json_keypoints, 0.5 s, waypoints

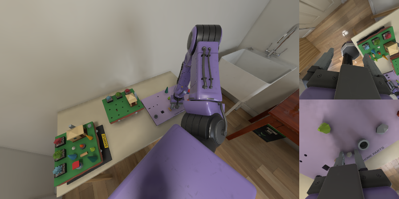R 270 -512 29, 0 0 -100, -75 -66 0, 33. L 400 390 342, 0 0 -100, 50 -87 0, 94. Base. Head -45 53. Camera 102 -53 718, 42 -43 -80, -71 -70 0
{"right": {"points": [270.2, -512.0, 148.9, 290.2, -494.8, 28.9, 250.5, -529.5, 28.9]}, "left": {"points": [400.0, 389.4, 461.5, 428.4, 340.2, 341.5, 371.8, 439.1, 341.6]}, "base": [0.0, 0.0, 0.000], "head": [-0.792, 0.924]}

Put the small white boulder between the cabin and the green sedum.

{"right": {"points": [270.4, -512.0, 153.8, 278.1, -505.5, 33.8, 263.0, -518.7, 33.8]}, "left": {"points": [400.1, 389.3, 461.5, 428.6, 340.1, 341.4, 371.9, 439.0, 341.6]}}
